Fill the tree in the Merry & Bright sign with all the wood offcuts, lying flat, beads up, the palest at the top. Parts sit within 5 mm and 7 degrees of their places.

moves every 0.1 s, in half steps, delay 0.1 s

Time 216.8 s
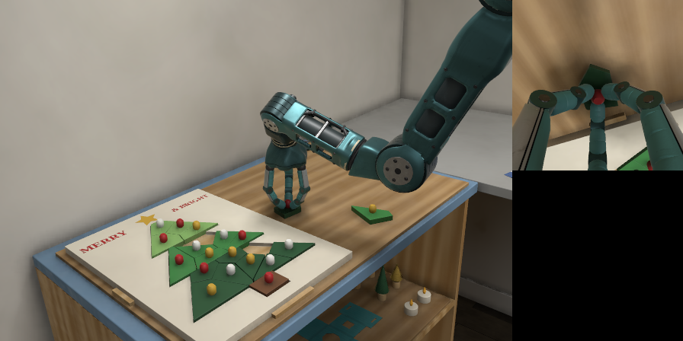C523 R508632517500600500487500401011t500487652i512507652m488507652e559590465

R500492500501502501500
R497480500500504503500
R493462499499512507500
R491444497500526511500
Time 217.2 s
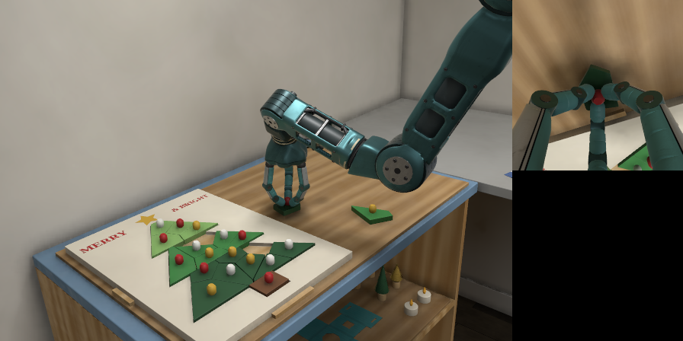C523 R507630517498600500485500401011t500487652i512507652m488507652e559590465

R493440496502548518500
R497448492502570524500
R486456500504582534500t500510495i487492493m511493494
R462456519511580546500t500511495i486491492m513492493
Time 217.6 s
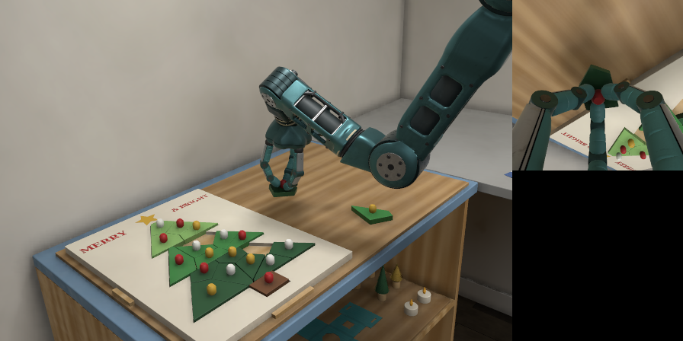C523 R506618516484599505448496414011t500487652i512507652m488507652e557589467

R440452528516572559500t500510495i487492493m511493494
R427448527511568566500t500508496i489493494m510494495
R423450515500564572500
R419452500489560575500
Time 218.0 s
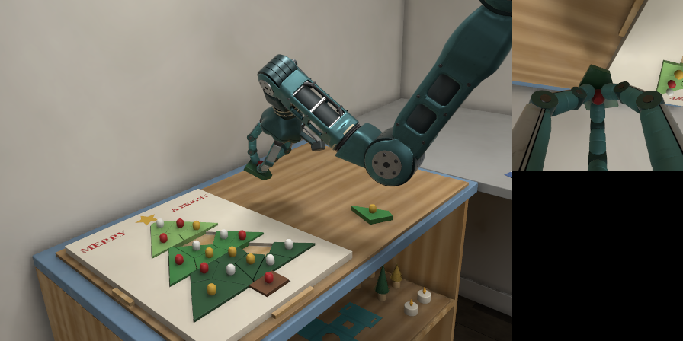C523 R492608521453583529419471449011t500487652i512507652m488507652e554588467

R423458482476556574500t500509496i488493493m511494494
R427462466462554572500t500510495i486492492m512493493
R435470452449550565500t500512494i485491491m514492492
R445478439439548558500i484490490m515491491
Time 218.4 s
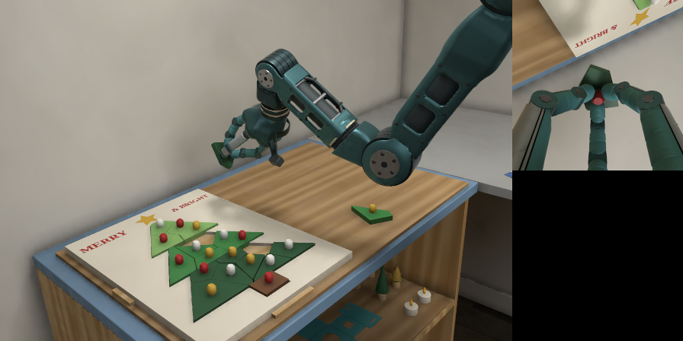C523 R475599517429559539433426492011t500487652i512507652m488507652e553587466

R456488430432548548500
R468496423423546537500m514492491
R482506417419546525500
R497514414417546512500
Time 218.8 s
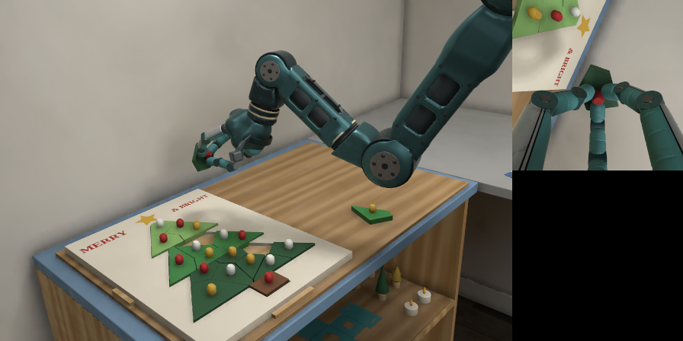C523 R467596502425555537466420550010t500487652i512507652m488507651e553587465

R514524416416550498500
R529532420420552485500
R545538427427556472500
R558544439434560462500
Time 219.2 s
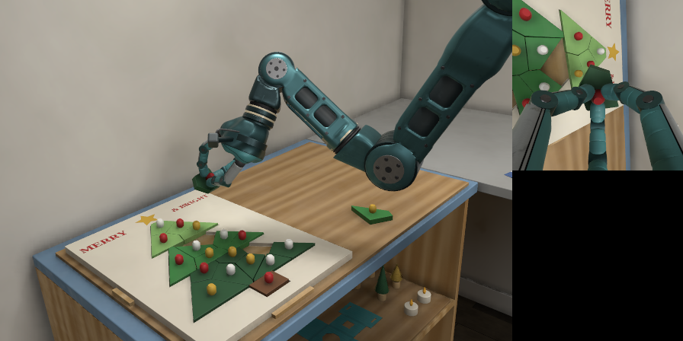C523 R470601487437573527489457589010t500487652i512507652m488507651e554588463

R568548452444566455500
R574548463455570449500
R563544474465576453500
R539538485471582464500
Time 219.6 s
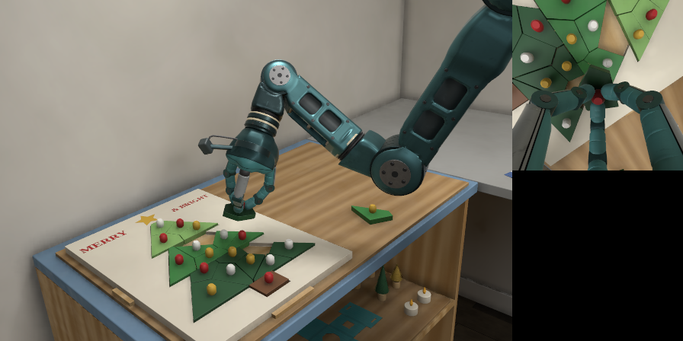C523 R486612475478597513532495594010t500487652i512507652m488507651e556590461

R518534490477580475500
R506534494481572485500
R501534496488554492500
R501532496493528496500
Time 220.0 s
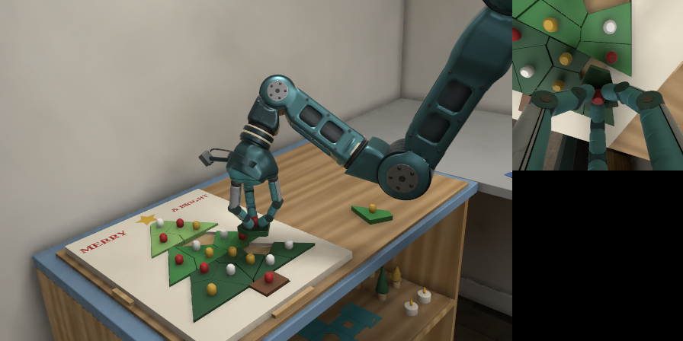C523 R490620472499600502576499564010t500487652i512507652m488507651e558591460

R503524497496510499500t500510495i487491492m511493494
Rt500508496i489493494m509495495
R500502500i489493494
Ri489493494
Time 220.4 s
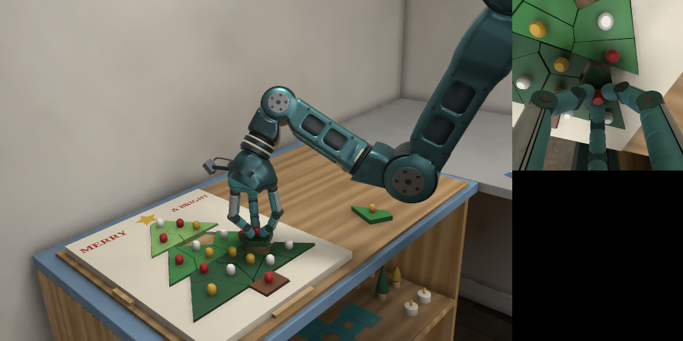C523 R490624472500600500581500558011t500487652i512507652m488507652e560592459

Ri489492494
R500502500
R500506500503498503500
R500510500i489492494
R500512500501498501500i489492494
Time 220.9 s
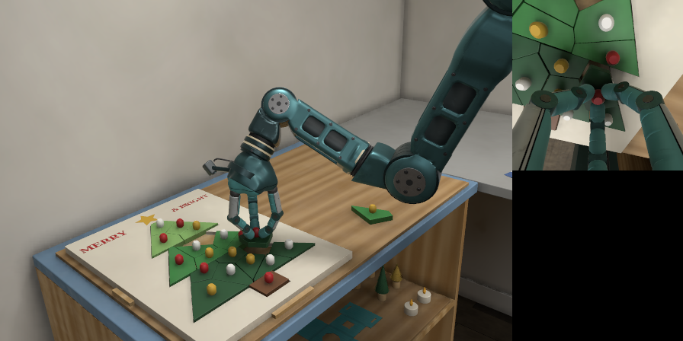C523 R490625472499600501581500559011t500487652i512507652m488507652e561592458

R500512500i489492494
R500512500i489492494
R500512500i489492493
R500512500i489492493
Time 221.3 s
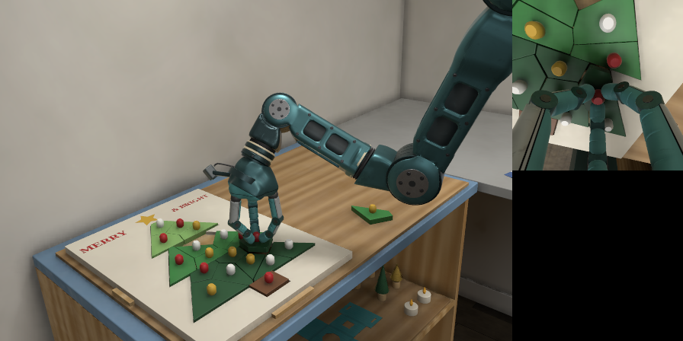C523 R490627472499600501581500559011t500487652i512507653m488507652e562593458

R500510500i489492493
R500510500i489492494
R500510500i489492494
R500508500i489492494
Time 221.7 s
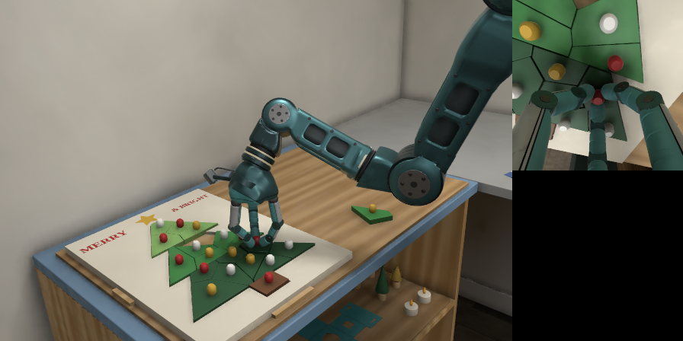C523 R490630472499600501581500559011t500487652i512507652m488507652e562593458

R500504500i489492493
Ri489492493
Ri489492493
Ri489492494
Rt500505498i494496497m505497498
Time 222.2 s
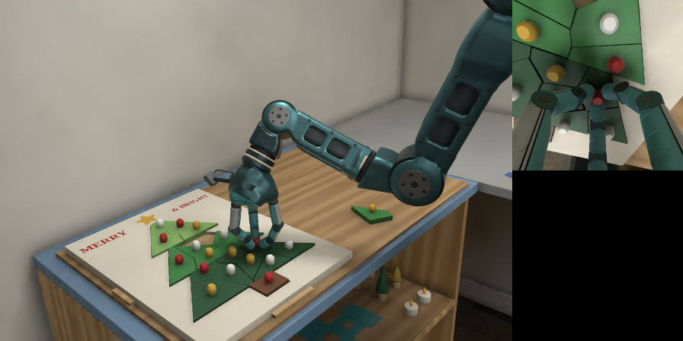C523 R490630472499600501581500559011t500487652i512507652m488507652e563593457

Rt500501500i499500500m501500500
Rt500499500i501500500m499500500
Rt500498500i501501500m499501500
Rt500498499i501501499m498501499
Rt500497499i502501499m498501499
Rt500495500i504502500m496502500
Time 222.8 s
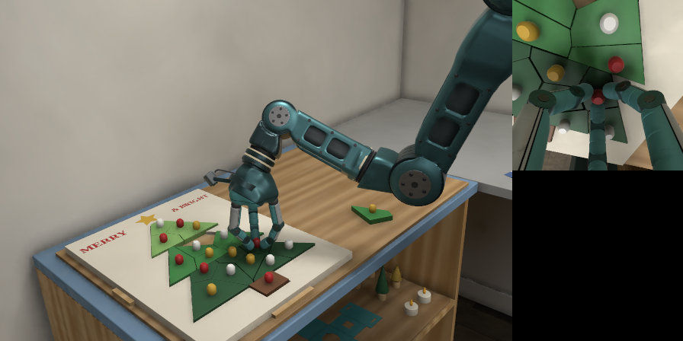C523 R490630472499600501581500559015t500485652i514508653m486508652e563593457

hold
Rm498501501
hold
R500494500
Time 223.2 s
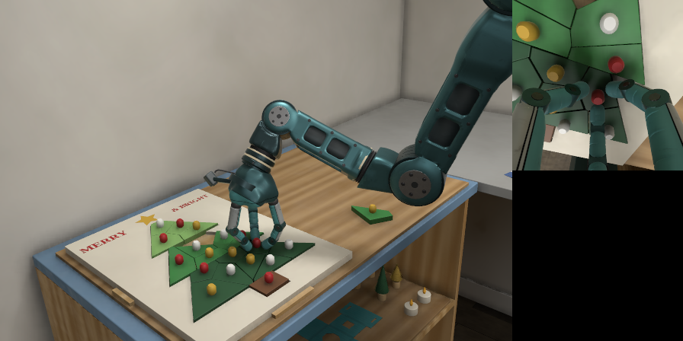C523 R490630472499600501581500559024t500480652i518510653m482510652e563593457

R500480500
R509466505500502500500
R530456518500510500500
R560458533500518500500
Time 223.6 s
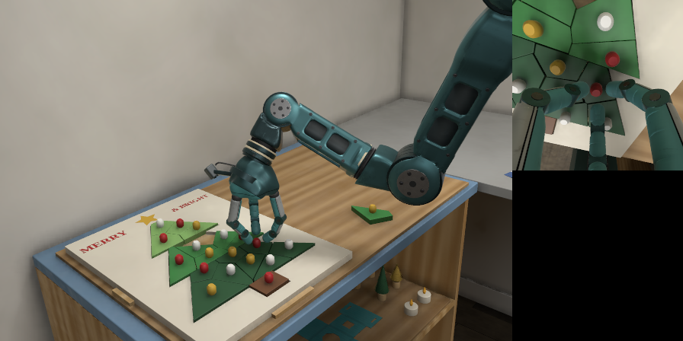C523 R491626473499600501581500558024t500480652i518510653m482510652e562593458

R590468547500526500500
R609480557499530499500
R616488561499532499500
R616494561499532499500
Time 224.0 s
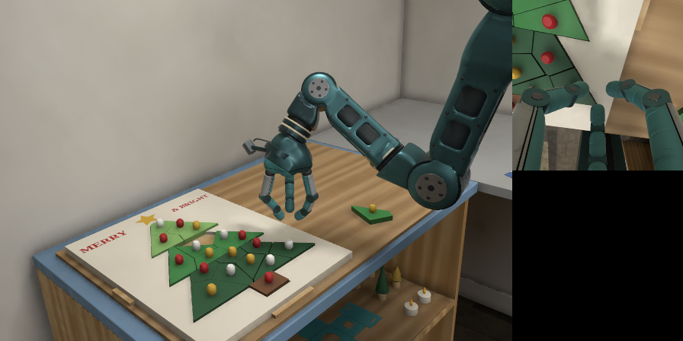C523 R510619483499600501591501542024t500480652i518510653m482510652e572595458

R616500561500532497500
R616504561500532497500
R616508561500532497500
R609512557500530497500
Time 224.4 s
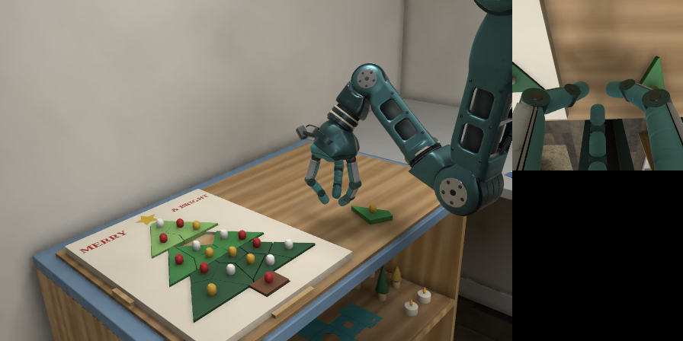C523 R534619495499600500598501520024t500480652i518510653m482510652e583598454

R593516550500526497500
R569520538501518499500
R543522524501510499500
R522518512500506497500
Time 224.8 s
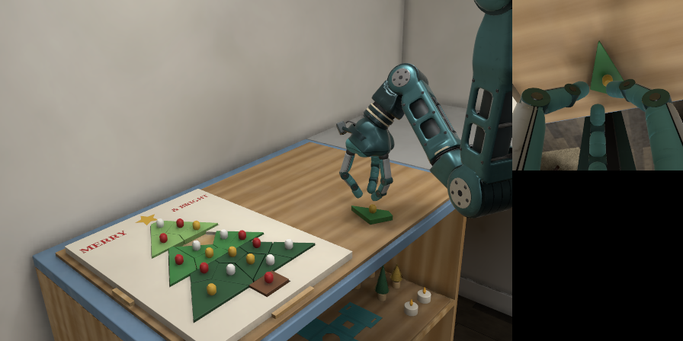C523 R552623504499600500600501504024t500480652i518510653m482510652e588598451

R509508505
hold
hold
hold
R499512501
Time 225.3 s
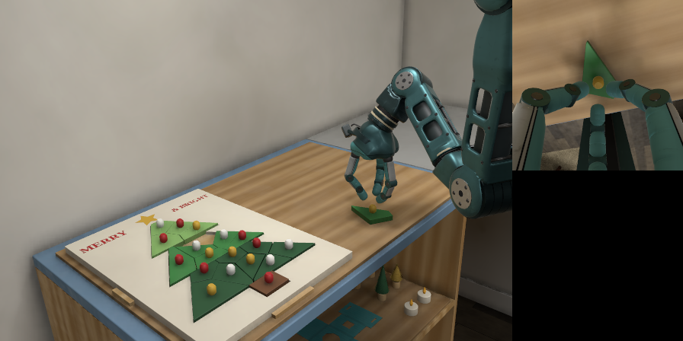C523 R554624505500600500600500502024t500480652i518510653m482510652e589598451

R499526504
R499534501
R499532501501500501500
R500524500
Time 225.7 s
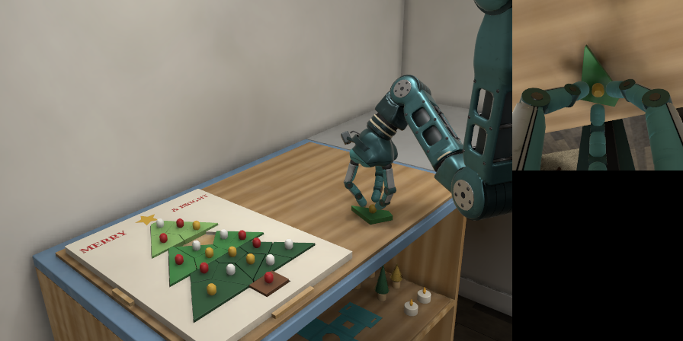C523 R553628506500600500600500502024t500480652i518510653m482510652e589598449

R500516500
R500508500
hold
hold
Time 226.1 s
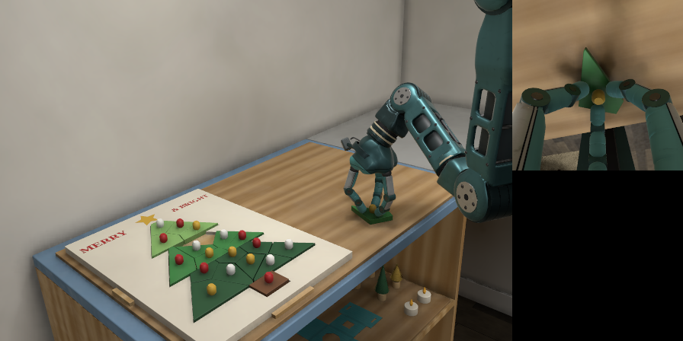C523 R553632506500600500600500502024t500480652i518510653m482510652e590598447

hold
Rt500505500i495497500m504498500
hold
Rt500505500i495497500m504498500
Rt500505500i495497500m504497500
Rt500505500i495497499m504497500
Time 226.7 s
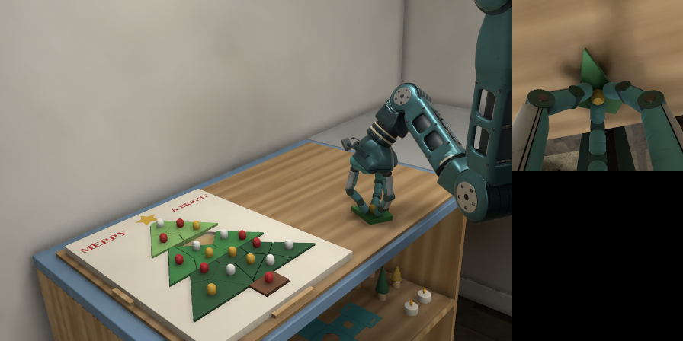C523 R553632506500600500600500502016t500484652i514508653m485509652e590598447

Rt500502499i496498498m503498498
Rt500506496i490494494m509495494
Rt500511493i484491490m515491490
R500492500t500512493i483490489m516491490
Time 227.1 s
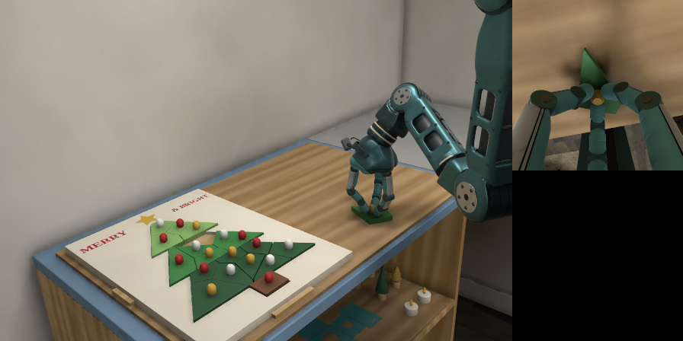C523 R553632506500600500600500502011t500486652i512507653m487507652e590598447

R500476500i484491490
R490456499500496500500m515491491
R473440494500492500500
R442436486500482500500
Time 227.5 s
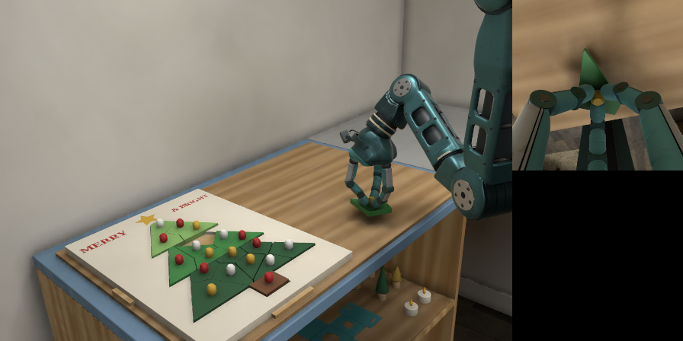C523 R552626506500600501600500504010t500487651i511507652m488507652e589598449

R406446477500470500500
R382460470500460503500
R372472466500456503500
R369480463499454501500
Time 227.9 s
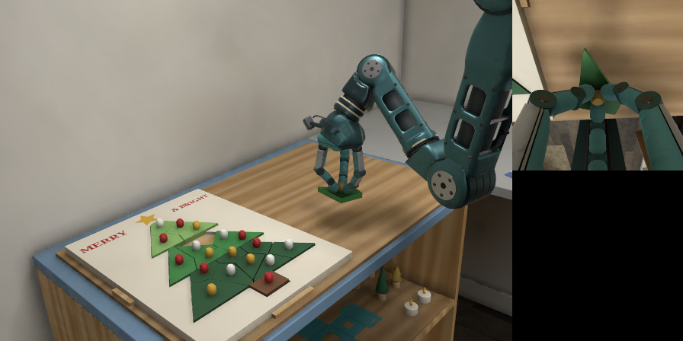C523 R532616500499600501597500526010t500487651i511507652m488507652e582597459

R368486462500452500500
R369490463500450500500
R369494463499450501500
R368500465499450501500
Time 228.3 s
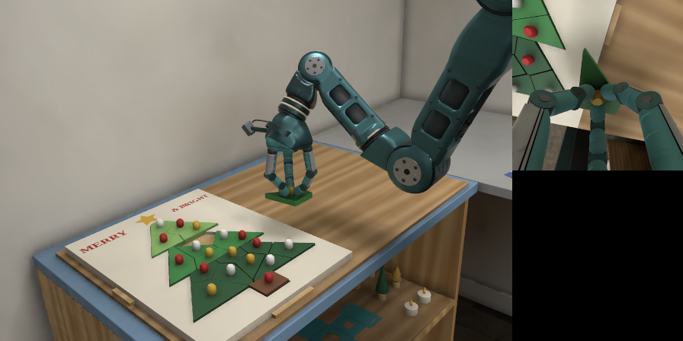C523 R505613493500600501582499557010t500487651i511506652m488507652e565592467

R366506466499448501500
R371510470499448501500
R378516475499450501500
R389522480500456503500
